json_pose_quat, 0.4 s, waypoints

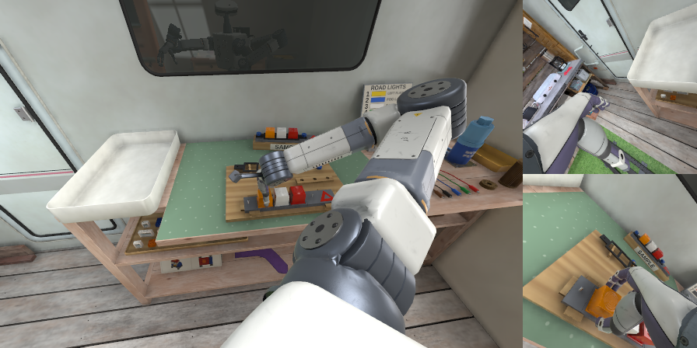R 342 -503 64, -1 -3 -100, 64 -77 2, 58, tips 15 10 124, 24 83 126, 6 83 126, -10 42 57, -22 41 52. L 625 2 258, 0 0 -100, -100 0 0, 96, tips 15 12 123, 21 -106 124, 4 -106 125, -13 -107 122, -28 -104 102. Base. Head -59 39. Camera 95 -74 553, 40 -67 -63, -86 -52 0
{"right": {"position": [0.342, -0.503, 0.064], "rotation": [0.013, 0.941, 0.337, -0.012], "gripper": 0.058, "thumb": [0.015, 0.010, 0.124], "index": [0.024, 0.083, 0.126], "middle": [0.006, 0.083, 0.126], "ring": [-0.010, 0.042, 0.057], "little": [-0.022, 0.041, 0.052]}, "left": {"position": [0.625, 0.002, 0.258], "rotation": [0.000, 0.707, -0.707, 0.000], "gripper": 0.096, "thumb": [0.015, 0.012, 0.123], "index": [0.021, -0.106, 0.124], "middle": [0.004, -0.106, 0.125], "ring": [-0.013, -0.107, 0.122], "little": [-0.028, -0.104, 0.102]}, "base": [0.000, 0.000, 0.000], "head": [-1.026, 0.675]}

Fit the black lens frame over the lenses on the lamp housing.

{"right": {"position": [0.348, -0.513, 0.102], "rotation": [0.013, 0.943, 0.333, -0.012], "gripper": 0.083, "thumb": [0.015, -0.003, 0.124], "index": [0.024, 0.095, 0.125], "middle": [0.006, 0.096, 0.125], "ring": [-0.010, 0.042, 0.064], "little": [-0.022, 0.040, 0.057]}}
